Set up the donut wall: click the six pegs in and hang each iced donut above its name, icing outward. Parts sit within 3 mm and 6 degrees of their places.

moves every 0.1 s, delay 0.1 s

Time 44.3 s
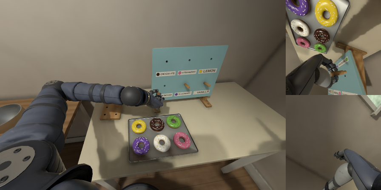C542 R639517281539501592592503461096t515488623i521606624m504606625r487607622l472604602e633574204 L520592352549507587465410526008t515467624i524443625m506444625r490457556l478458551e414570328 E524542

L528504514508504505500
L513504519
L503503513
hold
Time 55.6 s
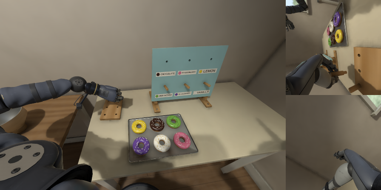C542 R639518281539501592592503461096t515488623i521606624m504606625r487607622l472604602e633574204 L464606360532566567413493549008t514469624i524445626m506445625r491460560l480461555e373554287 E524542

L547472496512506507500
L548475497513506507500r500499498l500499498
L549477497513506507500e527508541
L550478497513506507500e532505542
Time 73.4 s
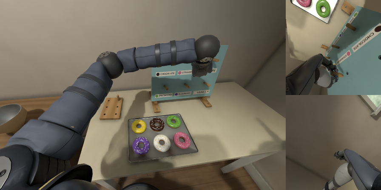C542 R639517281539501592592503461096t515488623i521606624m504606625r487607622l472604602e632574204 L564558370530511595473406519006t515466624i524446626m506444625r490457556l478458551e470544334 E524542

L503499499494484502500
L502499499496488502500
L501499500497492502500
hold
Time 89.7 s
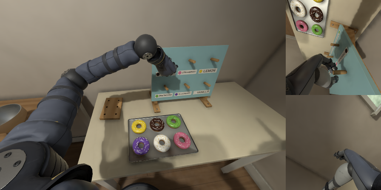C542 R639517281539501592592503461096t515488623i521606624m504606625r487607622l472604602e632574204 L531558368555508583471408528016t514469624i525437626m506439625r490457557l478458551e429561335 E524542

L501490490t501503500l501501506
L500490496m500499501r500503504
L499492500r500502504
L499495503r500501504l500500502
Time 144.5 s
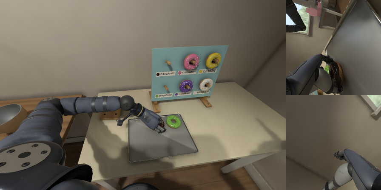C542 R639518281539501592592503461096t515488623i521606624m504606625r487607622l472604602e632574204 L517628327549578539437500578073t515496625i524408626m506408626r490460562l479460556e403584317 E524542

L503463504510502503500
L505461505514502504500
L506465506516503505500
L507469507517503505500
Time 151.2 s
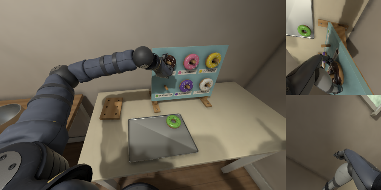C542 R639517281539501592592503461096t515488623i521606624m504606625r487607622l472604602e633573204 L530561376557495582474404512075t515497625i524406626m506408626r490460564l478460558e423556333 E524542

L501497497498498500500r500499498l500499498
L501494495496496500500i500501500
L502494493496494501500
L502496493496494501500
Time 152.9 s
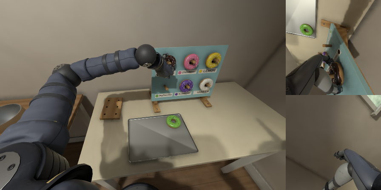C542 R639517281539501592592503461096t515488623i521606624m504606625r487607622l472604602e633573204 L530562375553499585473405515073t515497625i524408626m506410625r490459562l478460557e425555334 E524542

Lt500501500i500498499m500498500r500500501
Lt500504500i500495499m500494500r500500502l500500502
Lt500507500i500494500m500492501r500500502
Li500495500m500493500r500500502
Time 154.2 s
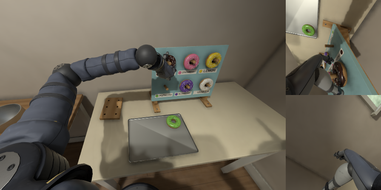C542 R639517281539501592592503461096t515488623i521606624m504606625r487607622l472604602e633573204 L531561371553499585473405516093t515507624i524399625m507400625r490460566l479461560e426555334 E524542

L506507466492497497500
L507516470487496495500
L507520476484495494500
L506520481483495494500
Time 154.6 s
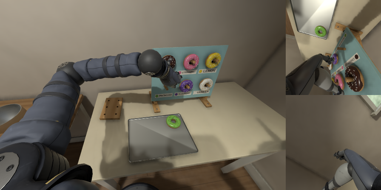C542 R639517281539501592592503461096t515488623i521606624m504606625r487607622l472604602e632574204 L533563359551504586470407523093t515508624i524399625m507399625r490460566l479461560e430554335 E524542

L505520484483495494500
L505519485483494493500
L505520486483494493500
L505521487483495494500
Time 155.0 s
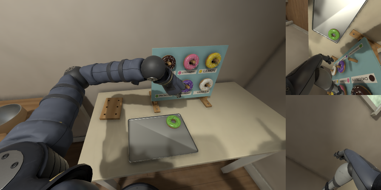C542 R639517281539501592592503461096t515488623i521606624m504606625r487607622l472604602e633574204 L536573349544524587457421544093t515508624i524399625m507399625r490460566l479461560e433560336 E524542

L504521488483495494500
L504522488483495493500
L504522489484495493500
L504522490484495494500
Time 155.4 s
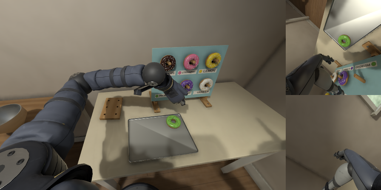C542 R639517281539501592592503461096t515488623i521606624m504606625r487607622l472604602e632573204 L537582344541540582447436557093t515508624i524399625m507399625r490460566l479461560e434567335 E524542

L504522490483495494500
L504523490483495494500
L503523491483494493500
L503524492483494493500
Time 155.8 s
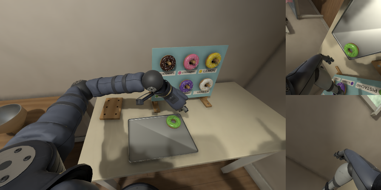C542 R639517281539501592592503461096t515488623i521606624m504606625r487607622l472604602e632573204 L539594339539557572436460566093t515508624i524399625m507399625r490460566l479461560e432575334 E524542

L503524493484495494500
L503525494484495494500
L503528494483495493500
L502531494484495494500
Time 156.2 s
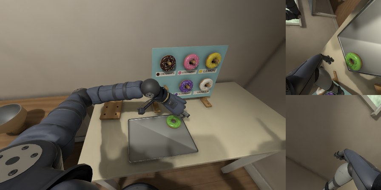C542 R639517281539501592592503461096t515488623i521606624m504606625r487607622l472604602e632574204 L541605335540570559428484567093t515508624i524399625m507399625r490460566l479461560e430584330 E524542

L501531496490497496500
L501527497495498498500
L500516499
L500505499
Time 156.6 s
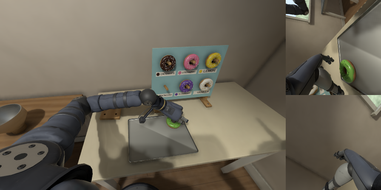C542 R639517281539501592592503461096t515488623i521606624m504606625r487607622l472604602e633573204 L542618333541577549424500564093t515508624i524399625m507399625r490460566l479461560e427592326 E524542

hold
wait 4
L501499500
hold
hold
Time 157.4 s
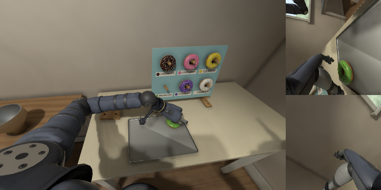C542 R639517281539501592592503461096t515488623i521606624m504606625r487607622l472604602e633573204 L542619333541577549424500564093t515508624i524399625m507399625r490460566l479461560e427593326 E524542

hold
L499508499
L498516498
L498520499
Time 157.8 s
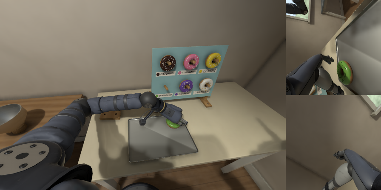C542 R639517281539501592592503461096t515488623i521606624m504606625r487607622l472604602e632573204 L542622332541577549423500564093t515508624i524399625m507399625r490460566l479461560e427593326 E524542

L499520500
L500515500
L500509499
hold
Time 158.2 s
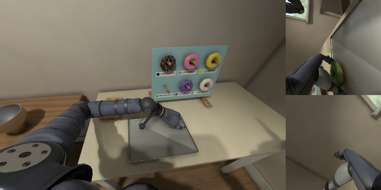C542 R639517281539501592592503461096t515488623i521606624m504606625r487607622l472604602e633573204 L541629332541577549423500564093t515508624i524399625m507399625r490460566l479461560e426596324 E524542

L500501500
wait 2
Lt500496500i500505500m500505500
Lt500489500i500513500m500513500
Lt500489500
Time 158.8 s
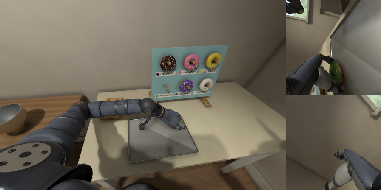C542 R639517281539501592592503461096t515488623i521606624m504606625r487607622l472604602e633573204 L541630332541577549423500564093t515508624i524399625m507400625r490460566l479461560e426597323 E524542

Lt500490500i500511500m500512501
Lt500501500i500501500m500501500
Lt500496500i500501500m500501500r500500499l500499499
Lr500500497l500500498
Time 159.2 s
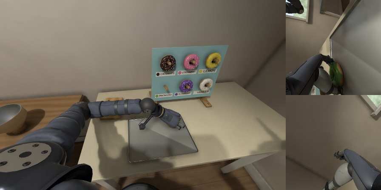C542 R639517281539501592592503461096t515488623i521606624m504606625r487607622l472604602e632573204 L541630332541577549423500564074t515500624i524411625m507411626r490460566l479461560e426597323 E524542

Lt500493501i500501500m500502500l500500497
L500498500i500503501m500503500r500500497l500500497
L500489500r500499498
L499479501502501500500t499496500i500503500r500499498l500499498
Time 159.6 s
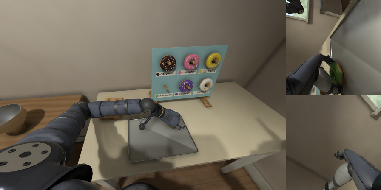C542 R639517281539501592592503461096t515488623i521606624m504606625r487607622l472604602e633573204 L541629332541577549423500564073t516498625i524410625m507410625r490460563l479461557e426597323 E524542

L498473503507503502500
L497473505513504505500
L498478505516505507500
L498484504516505507500
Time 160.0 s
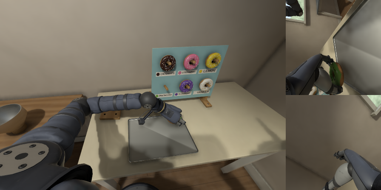C542 R639517281539501592592503461096t515488623i521606624m504606625r487607622l472604602e633574204 L541619334541573555426491567072t515498625i524411625m507411625r490459561l478460555e427591326 E524542

L497487504516505506500
L497488504516505506500
L497488505516505507500
L497489505517505507500
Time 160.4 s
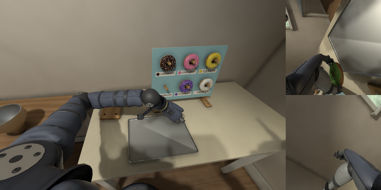C542 R639517281539501592592503461096t515488623i521606624m504606625r487607622l472604602e633573204 L540612336539561569433467567071t515498625i524411625m507411625r490459561l478460555e430586330 E524542

L497489505517505506500t500496500m500503499r500499499
L497489505516506506500
L497489506516505507500
L497490506516505507500
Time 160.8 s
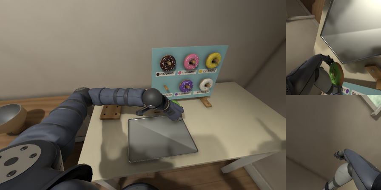C542 R639517281539501592592503461096t515488623i521606624m504606625r487607622l472604602e632573204 L538607339540546579443445561070t515497624i524412625m507412625r490459561l478460555e432581332 E524542

L497490507516505506500
L496490507516505506500
L496490507516505507500
L496490508517505507500
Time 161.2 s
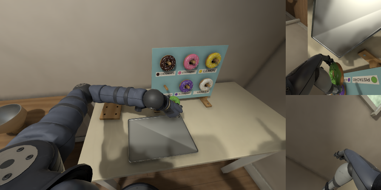C542 R639517281539501592592503461096t515488623i521606624m504606625r487607622l472604602e632573204 L537602342542530585454426549070t515497624i524412625m507412625r490458560l478460555e433577333 E524542

L496491509517505506500
L495491510516505506500t501496500i499503500m500503500
L495489512516505506500
L494487515515505506500
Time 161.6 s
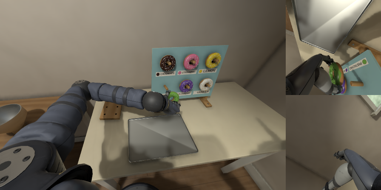C542 R639517281539501592592503461096t515488623i521606624m504606625r487607622l472604602e632573204 L535597346547513587465412532069t515496624i524412625m507412625r490458560l478460555e433573334 E524542

L494491519511504505500
L495494521507502503500
L497497514503501501500
hold
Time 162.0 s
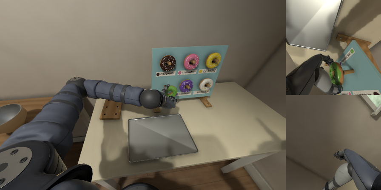C542 R639517281539501592592503461096t515488623i521606624m504606625r487607622l472604602e633574204 L533593354551501586473405518068t516496624i523412625m507413625r490458560l478460555e429570334 E524542

Lt499496500i500503500
hold
hold
hold
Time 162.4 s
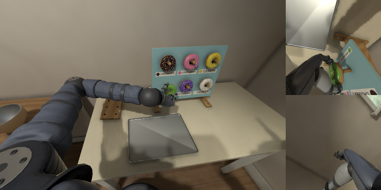C542 R639517281539501592592503461096t515488623i521606624m504606625r487607622l472604602e632574204 L533592355552501586473405517068t515496624i523413625m507413625r490458560l478460555e428570334 E524542

L500501499
hold
hold
hold
L499503509501501500500t500498500i500502500
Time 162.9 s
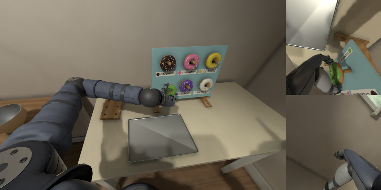C542 R639517281539501592592503461096t515488623i521606624m504606625r487607622l472604602e632573204 L533593355552501586473405517067t515496624i523413625m507413625r490458560l478460555e428570334 E524542

L498506518502501500500i500501500r500500501
L497507523t500499500r500501501l501500501
L497506523m500501500r500501502
L497508520l500500502
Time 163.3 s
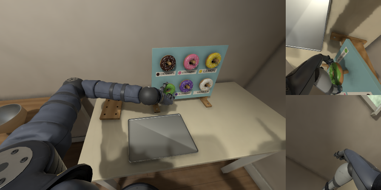C542 R639517281539501592592503461096t515488623i521606624m504606625r487607622l472604602e633573204 L532595361552499585473405516068t515496624i524413625m507413625r490459561l479460555e426570333 E524542

L498509515
L499506508r500500501
Lt500498500
Ll501501501
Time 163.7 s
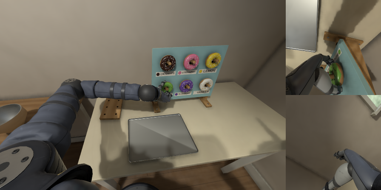C542 R639517281539501592592503461096t515488623i521606624m504606625r487607622l472604602e633574204 L532598368552499585473405516069t515498624i523414625m507414625r490459563l478460557e425571332 E524542

Lr500500501
hold
hold
hold
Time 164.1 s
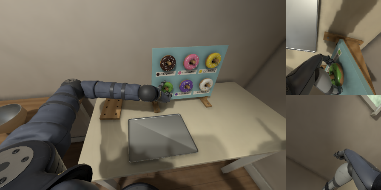C542 R639517281539501592592503461096t515488623i521606624m504606625r487607622l472604602e633574204 L532598368552499585473405516069t515498624i523414625m507414625r490459564l479461558e424571332 E524542

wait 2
Lt500498500i500499500
Lt500500501i500496501m500497501r500500501
Lt500504501i500491501m500491501r500500502l500500501
Lt500506500i500489500m500488500l500500502
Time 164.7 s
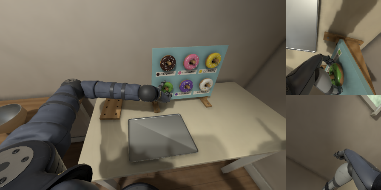C542 R639517281539501592592503461096t515488623i521606624m504606625r487607622l472604602e633574204 L532598368552499585473405516070t515499624i524412625m507413625r490460564l479461558e424571332 E524542

Lt501506500
Lt500503500
hold
hold
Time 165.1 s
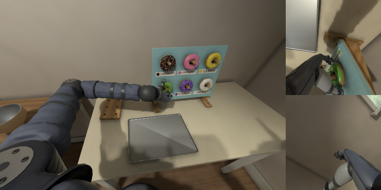C542 R639517281539501592592503461096t515488623i521606624m504606625r487607622l472604602e633573204 L532598368552499585473405516088t515505624i524402625m507402625r490459566l479461560e424571332 E524542

hold
hold
hold
L499499500
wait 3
L499499501502504499500
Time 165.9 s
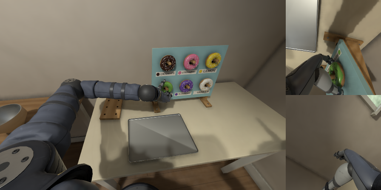C542 R639517281539501592592503461096t515488623i521606624m504606625r487607622l472604602e633574204 L531598368552499585473405516088t515505625i524402625m507402625r490459566l479461560e424571332 E524542

L498499502503508499500
L497499501503509499500
L498499501503508499500
hold
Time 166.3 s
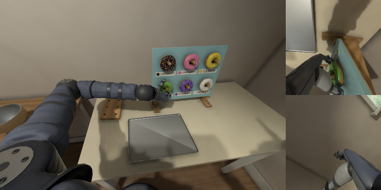C542 R639517281539501592592503461096t515488623i521606624m504606625r487607622l472604602e633573204 L531597368560496580473405515088t515505625i524402625m507402625r490459566l479461560e420570331 E524542

hold
hold
hold
L499500500t500496500i500504500m500505500
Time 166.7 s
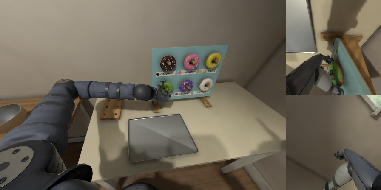C542 R639518281539501592592503461096t515488623i521606624m504606625r487607622l472604602e632573204 L531597368563494578474405515088t515505625i524402625m507402625r490459566l479461560e419570330 E524542

Lt500489500i500512500m500513500
Lt500489500
Lt500490500i500511500m500511500
Lt500498500i500499500m499500500l500500499
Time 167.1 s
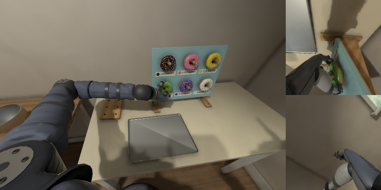C542 R639517281539501592592503461096t515488623i521606624m504606625r487607622l472604602e632573204 L531597368563494578474405515074t515499624i524410625m507410625r490459566l479461560e419570330 E524542

Lt500497501i500499500r500500498l500500498
Lr500500497l500500497
Lt500495500i500503500m500503500
Lr500500497l501499498
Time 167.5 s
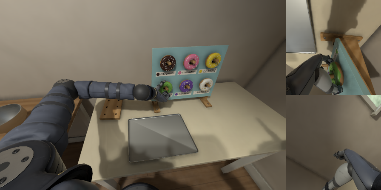C542 R639517281539501592592503461096t515488623i521606624m504606625r487607622l472604602e633573204 L531597368563494578474405515074t515498625i524409625m506409625r490460564l479461558e419570330 E524542

L500497498499499500500l500499498
L501495497498497500500r499499498
L502495495497494501500m500503500
L502496494497491502500
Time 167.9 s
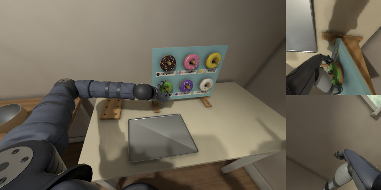C542 R639517281539501592592503461096t515488623i521606624m504606625r487607622l472604602e633573204 L531596368560496580473405516072t515497624i524410625m506410625r490459561l478460555e419570331 E524542

L502496494497492501500
L502497496498494501500
hold
L500500499499499500500
